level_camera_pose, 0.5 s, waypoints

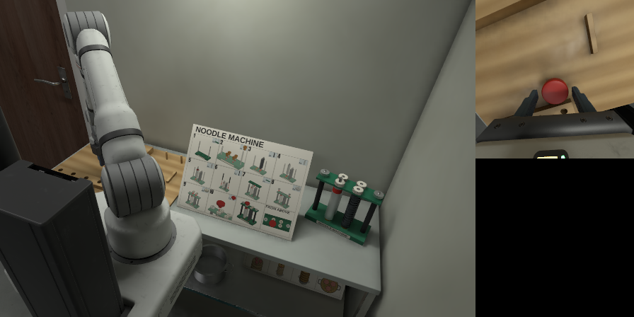R -447 760 984, 1 100 0, 84 -1 -55, 68. Base. Camera 814, 4 57 82, 100 -6 0
R388690496501600500584499445068 B500500500

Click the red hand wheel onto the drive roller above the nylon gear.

R388693496
